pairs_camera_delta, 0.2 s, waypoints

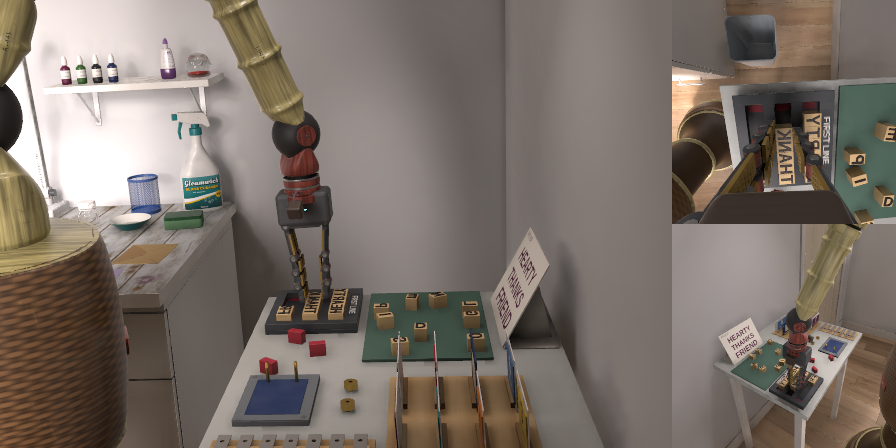R -39 113 1500, 10 96 26, 99 -7 -12, 26. Base. Camera 550, -6 -96 -27

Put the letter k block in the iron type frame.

position x=+0 y=+3 z=+0 rotation rx=+0.1 ry=-0.5 rz=+1.8 grip=+4 | base forward=+0 left=+0 turn_left=+0.0
